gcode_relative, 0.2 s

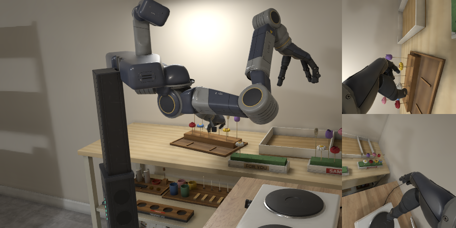R 486 -294 495, 1 1 -100, 100 -8 1, 96, tips 15 -12 123, 21 106 124, 4 106 125, -13 107 122, -28 104 102. L 473 393 142, 4 67 -74, -99 -6 -11, 33, tips 15 -14 124, 15 -80 126, 6 -44 74, -10 -41 66, -21 -39 60. Base. Camera -286 -1393 743, 27 93 -25, 95 -30 -7

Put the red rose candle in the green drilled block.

T2 G91 G1 X-9.4 Y54.8 Z-2.6 A0.5 B-0.3 C-1.2 S32.7
